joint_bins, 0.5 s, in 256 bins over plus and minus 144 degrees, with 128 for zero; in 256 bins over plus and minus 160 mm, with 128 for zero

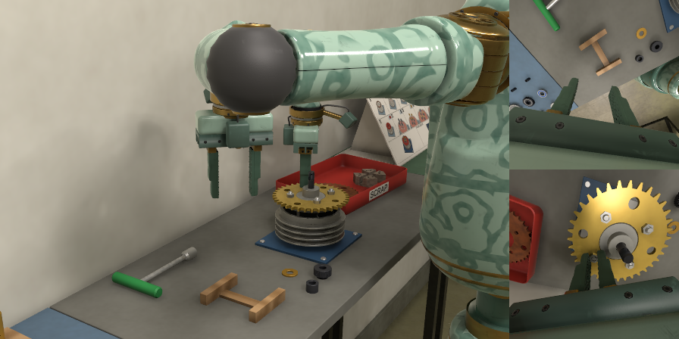R joints 69 16 -78 97 107 -120 -90, 418 -25 957, 0 0 -100, -48 88 0, 12. L joints 105 71 -103 128 122 -103 43, 359 305 1052, 0 1 -100, -71 -70 0, 49. Torso joints 391. Base. Camera -196 1081 1402, 53 -79 -32, -83 -56 0

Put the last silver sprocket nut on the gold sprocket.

132 129 122 128 128 134 182 20 128 128 128 128 128 128 128 114 128 128 128 128
